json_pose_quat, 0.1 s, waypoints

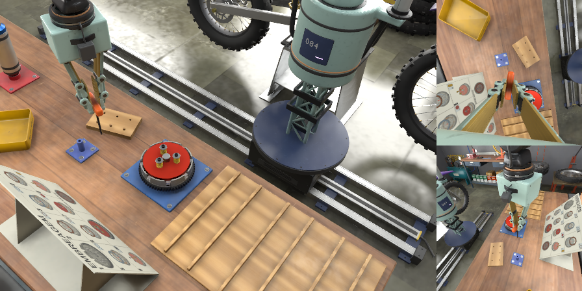R 1008 -214 236, -1 1 -100, -94 34 1, 16. Base. Camera 1454 472 960, -55 -37 -75, -61 79 6
{"arm": {"position": [1.008, -0.214, 0.236], "rotation": [0.001, 0.573, -0.820, -0.007], "gripper": 0.016}, "base": [0.000, 0.000, 0.000]}

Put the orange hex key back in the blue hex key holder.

{"arm": {"position": [1.023, -0.266, 0.234], "rotation": [0.002, 0.665, -0.747, 0.000], "gripper": 0.001}, "base": [0.000, 0.001, 0.000]}
